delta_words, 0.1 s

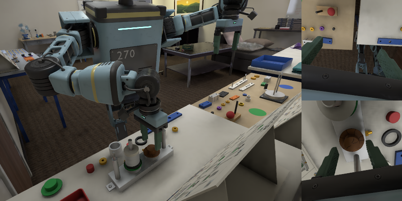R -14 380 455, 0 100 0, -65 0 76, 56. L 325 148 781, 0 100 0, -86 0 -51, 110. Base. Camera 462, -2 45 90, 100 4 0

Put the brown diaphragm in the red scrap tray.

R down 5 tipaway 0 L right 0 B500500500
